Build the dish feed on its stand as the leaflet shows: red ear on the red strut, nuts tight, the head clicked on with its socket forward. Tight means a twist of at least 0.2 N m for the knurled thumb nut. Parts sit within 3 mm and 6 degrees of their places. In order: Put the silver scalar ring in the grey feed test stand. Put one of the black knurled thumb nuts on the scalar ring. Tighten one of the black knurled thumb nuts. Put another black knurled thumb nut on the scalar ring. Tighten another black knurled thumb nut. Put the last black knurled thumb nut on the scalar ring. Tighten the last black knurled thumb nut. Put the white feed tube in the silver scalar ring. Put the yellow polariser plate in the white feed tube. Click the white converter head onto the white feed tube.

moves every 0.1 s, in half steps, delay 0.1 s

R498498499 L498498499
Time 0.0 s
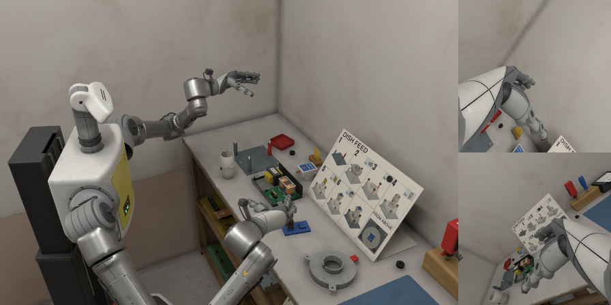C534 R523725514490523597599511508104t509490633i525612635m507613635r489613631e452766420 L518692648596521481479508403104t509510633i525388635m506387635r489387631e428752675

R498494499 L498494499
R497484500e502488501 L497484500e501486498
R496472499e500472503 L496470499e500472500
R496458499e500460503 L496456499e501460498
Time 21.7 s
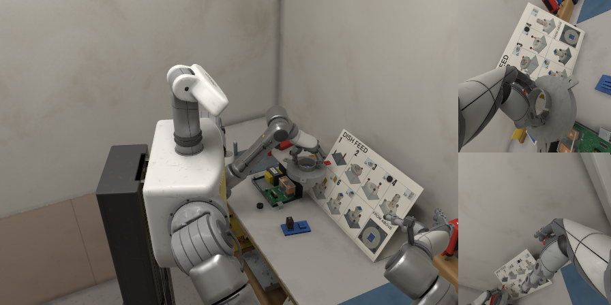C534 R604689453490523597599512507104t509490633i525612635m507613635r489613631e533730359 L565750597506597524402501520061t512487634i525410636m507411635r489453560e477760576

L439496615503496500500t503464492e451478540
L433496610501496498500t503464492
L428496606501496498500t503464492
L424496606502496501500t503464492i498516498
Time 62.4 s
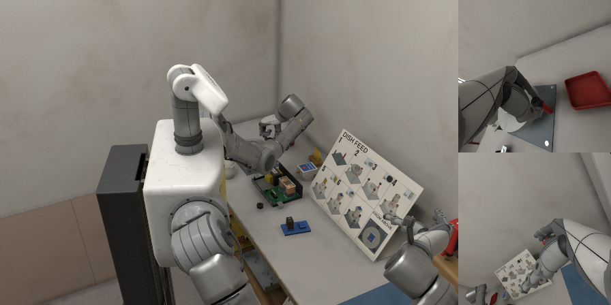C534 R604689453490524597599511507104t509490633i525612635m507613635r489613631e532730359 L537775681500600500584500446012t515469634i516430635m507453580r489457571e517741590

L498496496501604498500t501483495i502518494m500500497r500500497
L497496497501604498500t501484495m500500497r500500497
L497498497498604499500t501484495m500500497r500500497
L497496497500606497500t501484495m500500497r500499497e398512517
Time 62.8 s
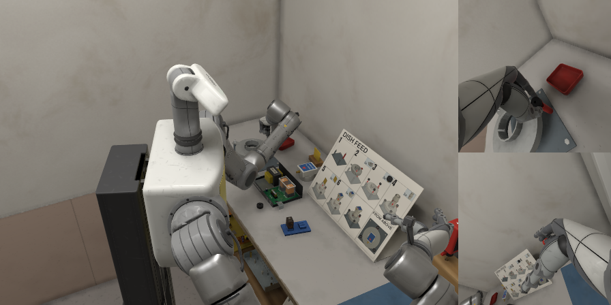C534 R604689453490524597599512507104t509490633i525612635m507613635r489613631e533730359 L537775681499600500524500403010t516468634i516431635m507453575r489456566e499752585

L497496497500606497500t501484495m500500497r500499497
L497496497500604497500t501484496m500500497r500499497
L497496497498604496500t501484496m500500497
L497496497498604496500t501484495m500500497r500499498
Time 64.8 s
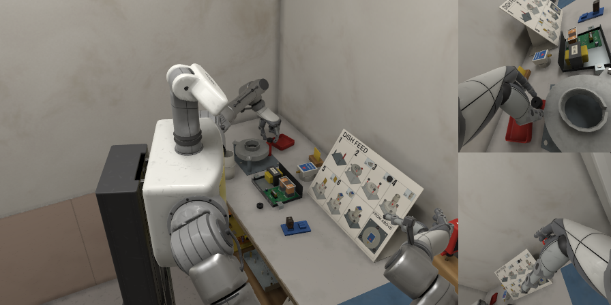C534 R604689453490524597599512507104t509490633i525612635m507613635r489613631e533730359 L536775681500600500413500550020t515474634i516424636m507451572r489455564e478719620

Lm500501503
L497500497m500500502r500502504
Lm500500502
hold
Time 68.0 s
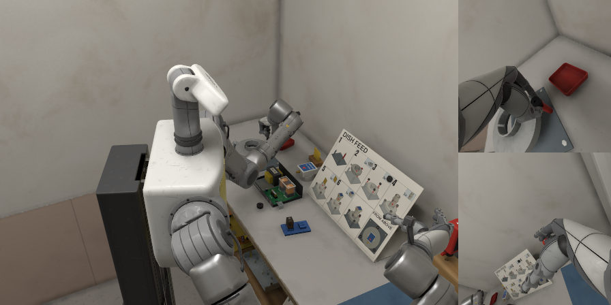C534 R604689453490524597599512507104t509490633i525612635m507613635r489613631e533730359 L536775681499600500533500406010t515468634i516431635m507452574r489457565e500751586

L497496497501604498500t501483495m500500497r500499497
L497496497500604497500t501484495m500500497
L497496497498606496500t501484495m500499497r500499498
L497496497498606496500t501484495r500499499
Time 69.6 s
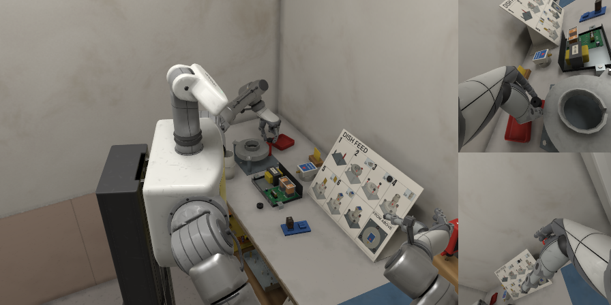C534 R604689453490524597599512507104t509490633i525612635m507613635r489613631e533730359 L536775681500600500412500548014t515470633i516429636m507451568r489453560e476719619

L495496496500392500500t499505501i500495500m500501503r500501503e428592433
L495496496501386498500m500501506r500503507
L500496497501384498500t500502500m500500506r500503507e487588422
L501498498501384498500m500500507r500502507
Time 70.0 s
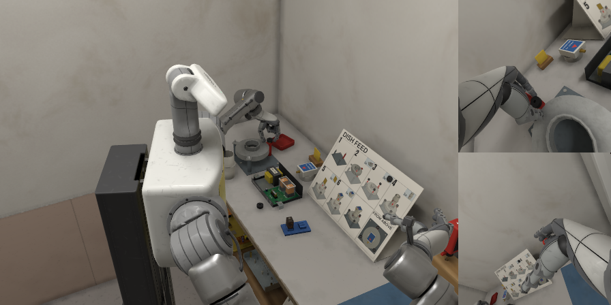C534 R604689453490524597599511507104t509490633i525612635m507613635r489613631e533730359 L536775681499600499401499483020t514474634i516425635m507452571r489454563e464735608

L503498500503386500500m500501506e554572425
L501498498503386500500r500500503
L501496498504386501500m499500502
L500496497503386503500m499500502
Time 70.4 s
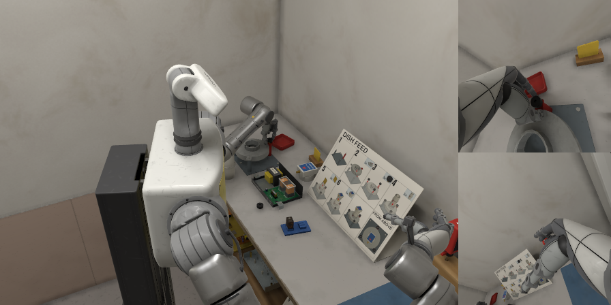C534 R604689453490524597599512507104t509490633i525612635m507613635r489613631e533730359 L536775681501600498444499417020t515474634i516424636m507453578r489456570e472749594

L500496497503386503500
L501498498502384504500i500503500m500500501
L501496498502386504500t501497501i500506500
L501496498502386504500
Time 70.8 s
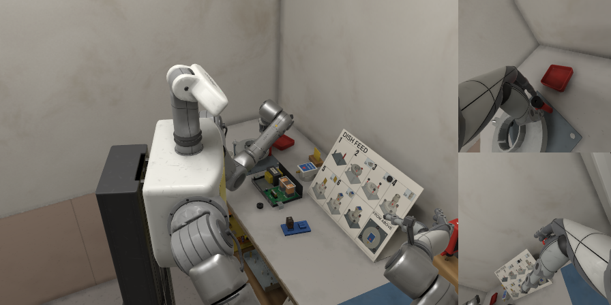C534 R604689453490524597599512507104t509490633i525612635m507613635r489613631e533730359 L536775681501600499522499402019t515474634i516424636m506453580r489456571e495752587

L498496499500386503500t501496501i500506500e608432529
L498496499500392503500t501495500i500506500
L500494497502430504500t501495500i500501500
Lt500496499i500505499
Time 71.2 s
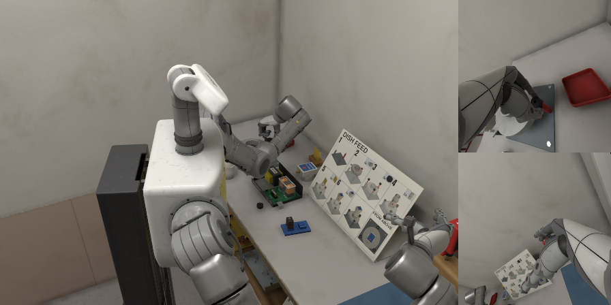C534 R604689453490524597599512507104t509490633i525612635m507613635r489613631e533730359 L536776681501600500585499447013t515471635i517430636m507453580r489456571e516740591

L498496496500494503500t500491497i501512496m500500498r500500499
Lt501486495i502518494m500500496r500500497
Lt501491498i502512497
L498494496500502500500t501488497i502513496m500500497r500500497
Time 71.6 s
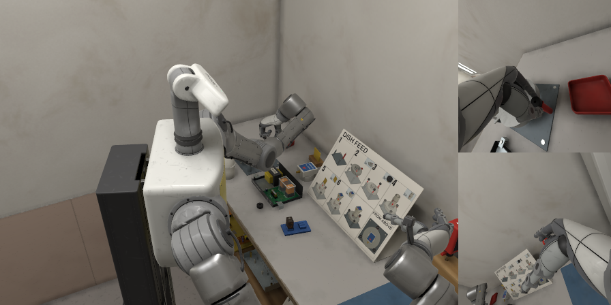C534 R604689453490524597599511507104t509490633i525612635m507613635r489613631e533730359 L536776681500600500591500458010t515469634i516431636m507453578r489456570e519737593

L498494496500516500500t501487497i502515496m500500497r500500497
L500496497500534500500t501485496i502517495m500500497r500500497
L498496499501564498500t501483495i503519494m500500497r500499497
L497496497500590497500t501484495m500500497r500499497
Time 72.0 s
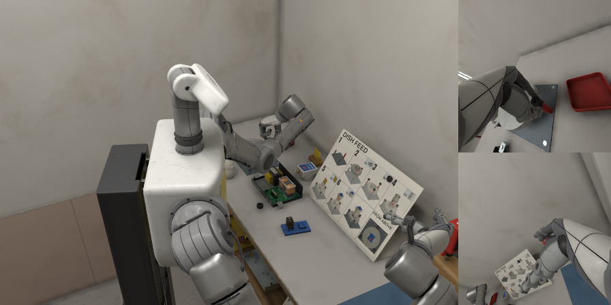C534 R604689454490524597599512507104t509490633i525612635m507613635r489613631e533730359 L536776681499600500585501448010t515468634i516431636m507453574r489456566e517739591

L497496497498602499500t501484495m500500497r500499497e405560477
L497496497500606500500t501484495m500500497r500499497
L497496497501606498500t501484495m500500497
L497496497500606497500t501484495m500499497r500499498
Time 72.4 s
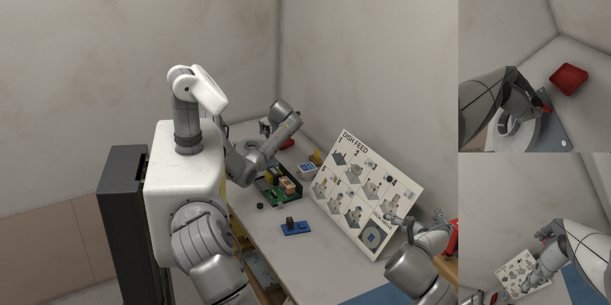C534 R604689453490524597599512507104t509490633i525612635m507613635r489613631e533730359 L536776681499600499534500406010t515468634i517431636m507453571r489455562e499751587

L497496497500606497500t501484495r500499499e391500522
L497494497500606497500t501484495
L497494497500606497500t501484495
L497496497498606496500t501484495
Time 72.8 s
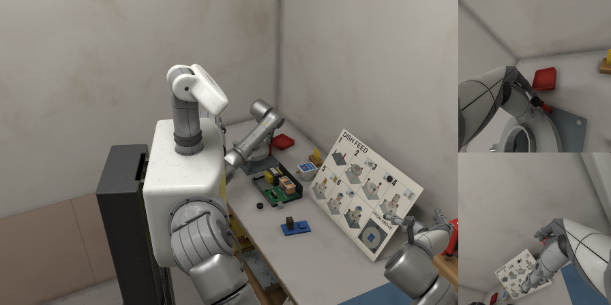C534 R604689453490524597599511507104t509490633i525612635m507613635r489613631e533730359 L537776681498600500461500408010t516468634i517431636m507452568r489454560e478752591

L495496496498606496500t501484496
L494496498498606496500t501484496e457432568
L496496499497604497500t501484496
L497496497497606497500t501485495
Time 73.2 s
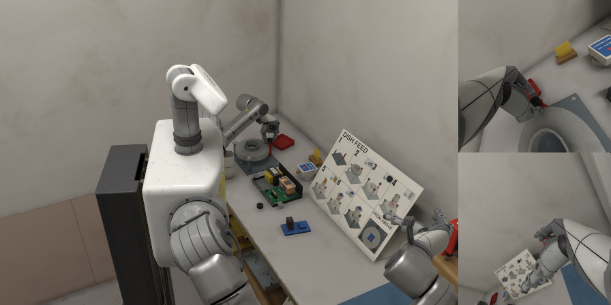C534 R604689453490524597599511507104t509490633i525612635m507613635r489613631e533730359 L536776681499600501409499459010t516468634i517431636m507452568r489454560e464740603

L497496497497606497500t501484495
L496496499497600497500t500488497i502514496
L496496499500572497500t500496499i501505499
L497496497500540497500t500500501i500499500
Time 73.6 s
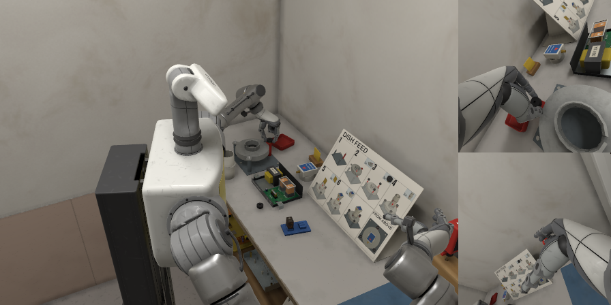C534 R604689453490524597599511507104t509490633i525612635m507613635r489613631e533730359 L536776681499600500405499531011t515468634i517431636m507452568r489454560e471723617

L497496497498518499500t500501500
L497496500499502502500i500499500
L498498499499462502500t500501500e469536477
L500498497500420500500t500503500i500498500
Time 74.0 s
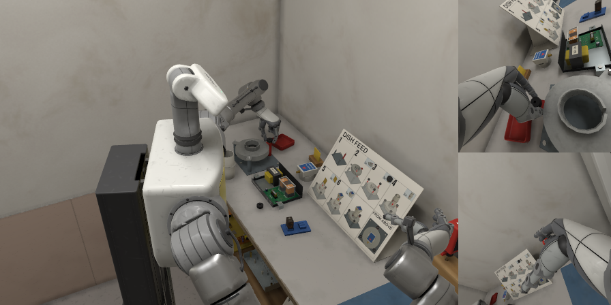C534 R604689453490524597599512507104t509490633i525612635m507613635r489613631e533730359 L536775681500600500412500548013t515470634i516429636m507452568r489454560e476718620

L495498496501394498500t499506500i500494500m500501503r500501503
L495498496501390498500t499507499i500495499m500501505r500501506e445588429
L500496497501390498500t500504500m500500508r500501506
L501496498501390498500t500499500i500500499m500500507r500501506e511580426
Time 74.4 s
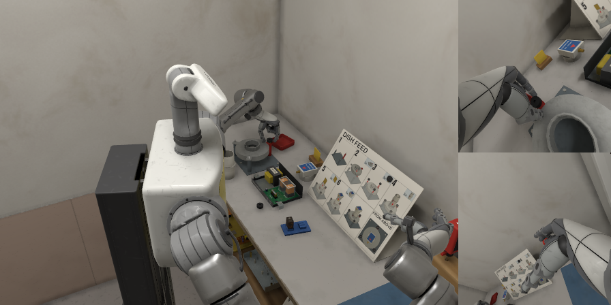C534 R604689453490524597599511507104t509490633i525612635m507613635r489613631e533730359 L536776681499600499401499485020t514475634i517424636m507453570r489455563e463734609

L501498498503390500500m500500506r500501505
L501498498503390500500m500500502r500501504
L501496498504390501500m500500502
L501496498504390501500m500500502r500501501
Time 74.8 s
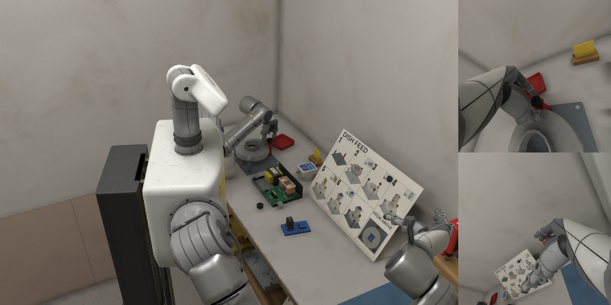C534 R604689453490524597599512507104t509490633i525612635m507613635r489613631e533730359 L536776681500600498440499420020t514474634i517424635m507453578r489456570e469748596

L503498497503390503500
L500498497500390503500t500499500
L500496497500390503500t501495500i500504500
L500496500502390504500
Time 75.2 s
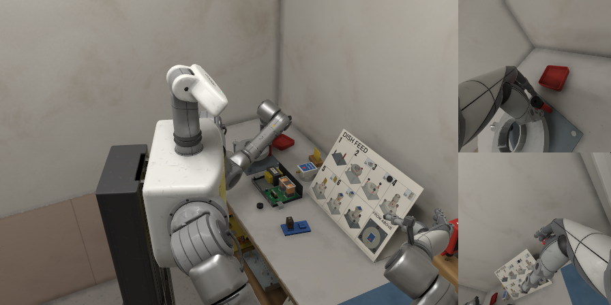C534 R604689453490524597599512507104t509490633i525612635m507613635r489613631e533730359 L536776681501600499513499401019t515474634i517424635m507453580r489457571e490752588

L500496500502390504500t501496500
L498494499502398504500t501496500i500504500
L500494497502438504500t500501500
L498494499500482503500i500504500
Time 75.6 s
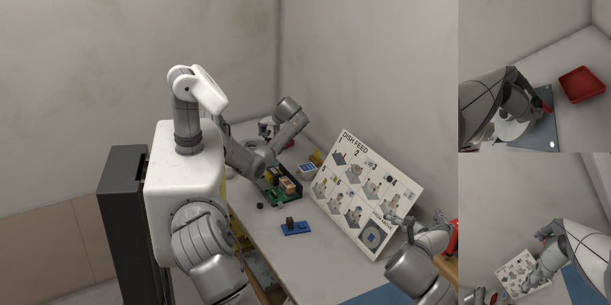C534 R604689453490524597599512507104t509490633i525612635m507613635r489613631e533730359 L536776681501600500572499430014t515470634i517428635m507453580r489457571e512743590

L497496497500512503500t500497499i500503499
L497496497500528500500t501489498i501509498m500500498r500499498
L500498497500556500500t502483496i502514496m500500496r500500497
L498498499500580500500t501483495i502516495r500500497e423544483
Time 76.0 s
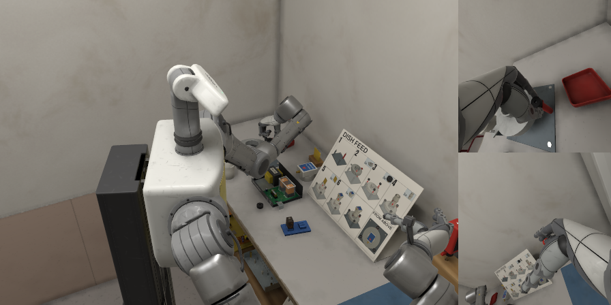C534 R604689453490524597599511507104t509490633i525612635m507613635r489613631e533730359 L536775681500600500577500436012t515469634i517430635m507453579r489457571e513743590

L497496497501592498500t501484495i502517494m500500497r500500497
L497496497501594498500t501484496m500500497r500500497
L498496499500596497500t501484496i503517495m500500497r500500497
L498496499500596497500t501484496m500500497r500499497e402510515
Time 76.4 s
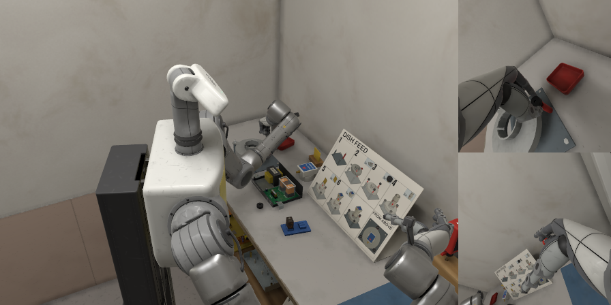C534 R604689453490524597599511507104t509490633i525612635m507613635r489613631e533730359 L536776681499600500527500404010t516467634i516430635m507453575r489456566e496751587

L497496497500596497500t501484495m500500497r500499497
L497496497500596497500t501484495m500500497r500499497
L497496500500596497500t501484495m500500497r500499497
L498496499500592497500t501485495m500499497
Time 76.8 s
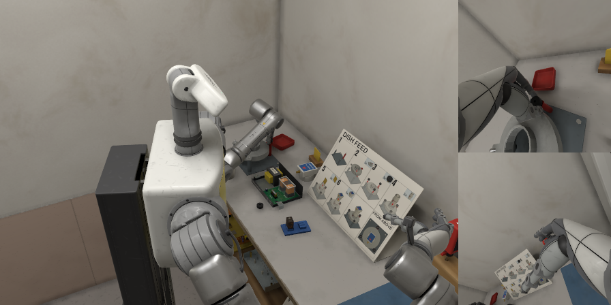C534 R604689453490523597599512507104t509490633i525612635m507613635r489613631e533730359 L536776681499600500460500408009t516467634i516430635m507453571r489455563e476751591

L498496499498576496500t500485495r500499499
L497496500498556496500t500485496r500499499
L497496500498532496500t500485496
Lt500485496
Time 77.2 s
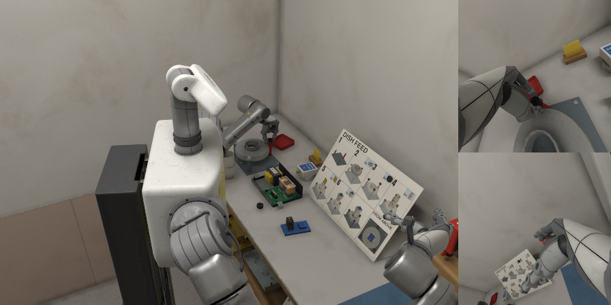C534 R604689453490524597599511507104t509490633i525612635m507613635r489613631e533730359 L536776681499600501419500442010t516467634i516430635m507452568r489454561e464744600

L498496499498504499500t500485495
Lt500485495
Lt500485495
Lt500481494i504521493
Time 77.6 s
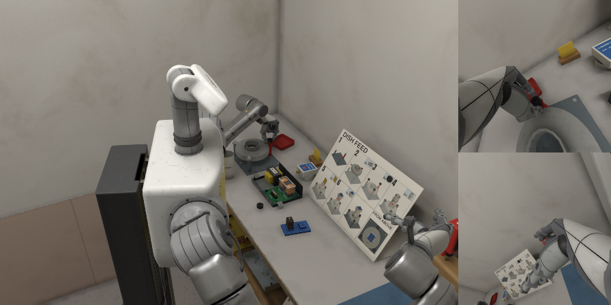C534 R604689453490524597599512507104t509490633i525612635m507613635r489613631e533730359 L536776681500600500415500447010t516467634i516430635m507452568r489454560e463743601

Lt502469488i506532486m500500501r500500501
L498496499500502500500t503464484i507537482
L498496499500504500500t503463484i507537482m499500500
L498496499500508500500t503463484i507537482m500500499
L498496499500526500500t503464484r500500499
L498496499500548500500t503463484
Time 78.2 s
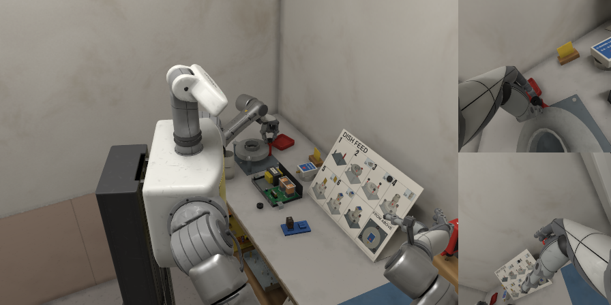C534 R604689453490524597599512507104t509490633i525612635m507613635r489613631e533730359 L536776681500600500414500449009t516466634i516431635m507452568r489454561e463742601

L498496499500558500500t503463483
L498496499500556497500t502463483
L498496499500538497500t502463483
Lt502464483
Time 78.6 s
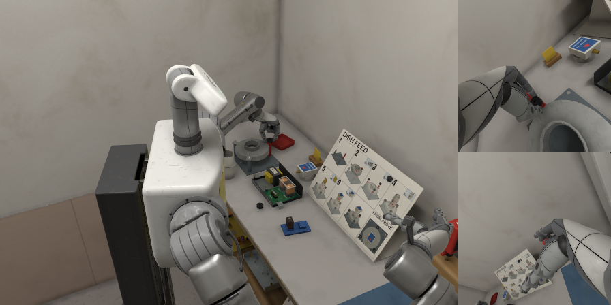C534 R604689453490524597599511507104t509490633i525612635m507613635r489613631e533730359 L536776681500600500402500481009t516466634i516431635m507452568r489454560e461734608

Lt502464484
Lt502464484
L500496497500506500500t502464484
L500496497500524500500t502464483
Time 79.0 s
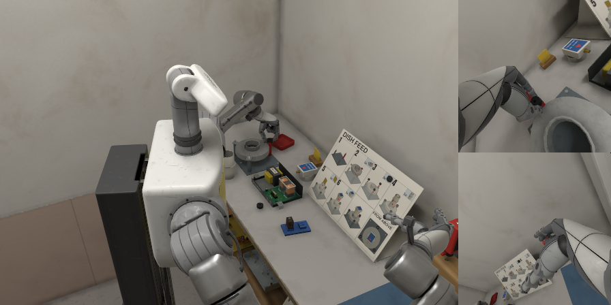C534 R604689453490524597599512507104t509490633i525612635m507613635r489613631e533730359 L536776681500600500401500487009t516466634i516431635m507452568r489454560e462733610

L500496497500546500500t502464483i507538481
L498496499500558500500t502464483
L499496502500558500500t502463484
L500496503500538500500t502464484
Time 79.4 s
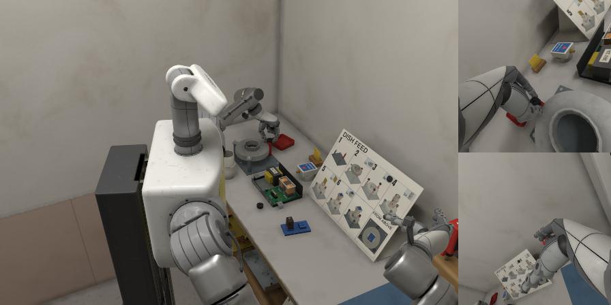C534 R604689453490523597599511507104t509490633i525612635m507613635r489613631e533730359 L536776680500600500400500508008t516466634i517431635m507452568r489454560e465727614

Lt502464484
Lt502463484
Lt502464484
Lt501472489i505529488
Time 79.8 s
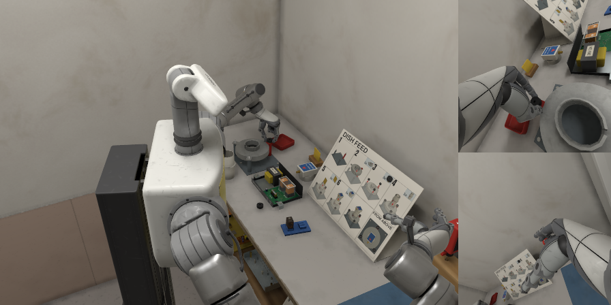C534 R604689453490524597599512507104t509490633i525612635m507613635r489613631e533730359 L536775681500600500404500529009t516466634i517431635m507452568r489454560e469723617

Lt500490497i501510497
L498494499t500501500i501500500
Li501499500
L498494499
L498492499t500500499i500499500
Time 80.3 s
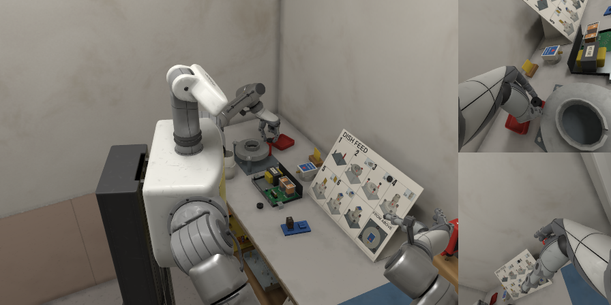C534 R604689453490524597599512507104t509490633i525612635m507613635r489613631e533730359 L536775681500600500404500529012t515469634i517429635m507452568r489454560e469723617

L498490499t500502500i500498500
L497478497t499507500i500493500m500501504r500501503
L498464493500502500500t499507500i500494500m500502507r500501506
L493450476504506498500t499504500i499497500m500502508r500501507
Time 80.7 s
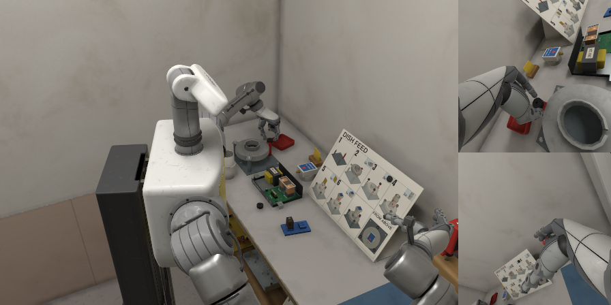C534 R604689453490524597599512507104t509490633i525612635m507613635r489613631e533730359 L536772681500600500404500529018t515473634i517425635m507453570r489454562e468723618

L490446456509512495500i499501500m499500507r500501506
L481466419519520490500t500499500m499499505r500501505e425544459
L476494387526530488500i500501500m500500502r500501504e413564436
L472514371529534490500m500500502
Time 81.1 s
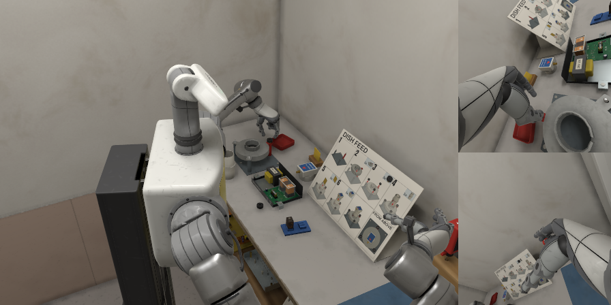C534 R604689453490524597599512507104t509490633i525612635m507613635r489613631e533730359 L534764670505599510408501539021t514475634i516423635m507453578r489456569e458726614

L473518366528536492500t500502500i500498500
L474518368522536495500t499504500i500496500m500499502
L476518369516534500500i500497500
L475518370508534506500e452516455
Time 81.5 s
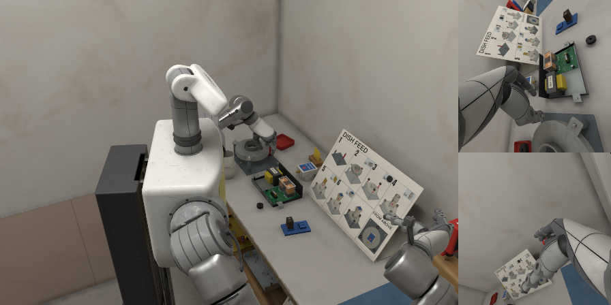C534 R604689453490524597599512507104t509490633i525612635m507613635r489613631e533730359 L530767644514595527420495560024t514478634i516421636m507453580r489456571e439737599

L476518372500534510500e464508468
L478518373490536515500e477500487
L478516376482536519500e490494500
L478516381475534521500e499494507
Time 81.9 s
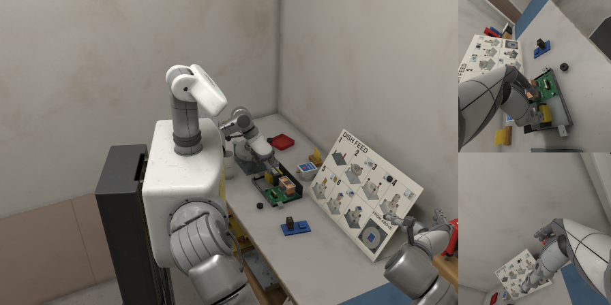C534 R604689453490523597599512507104t509490633i525612635m507613635r489613631e533730359 L526771621513596525435489575026t514479634i516420636m507453580r489456571e431739591

L479516390472532521500e508496509
L482520402473528517500
L486524419479524513500
L490536446485516509500
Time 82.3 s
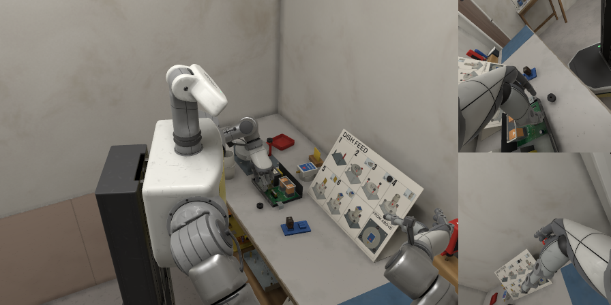C534 R604689453490524597599512507104t509490633i525612635m507613635r489613631e533730359 L521775596503600506456496590026t514479634i516420636m507453580r489456571e431738592

L493546471491508505500
L495540488
L498528496
L498514499
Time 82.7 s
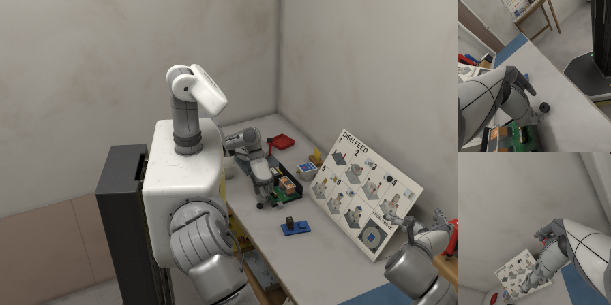C534 R604689453490524597599512507104t509490633i525612635m507613635r489613631e533730359 L520783590500600500462500592026t514479634i516420636m507453580r489456571e432740590

L498508499
hold
hold
hold
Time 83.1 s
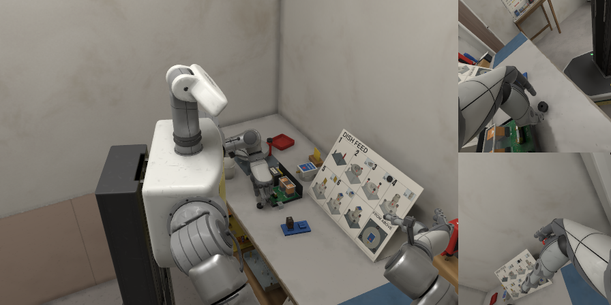C534 R604689453490524597599512507104t509490633i525612635m507613635r489613631e533730359 L520785590500600500461500592026t514479634i516420636m507453580r489456571e432741590

hold
hold
L499500502
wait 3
L498510499500502500500
L498524499e506512489
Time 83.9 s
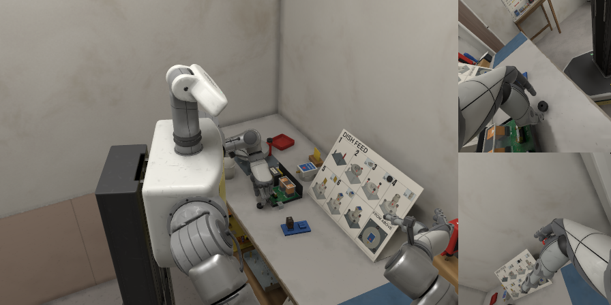C534 R604689453490524597599512507104t509490633i525612635m507613635r489613631e533730359 L520785591500600500462500592026t514479634i516420636m507453580r489456571e432741590

L498532499
L498532499t500498500i500502500
L498526499t500496500i500504500
L497520500t501490499i501509499m500500498r500500498
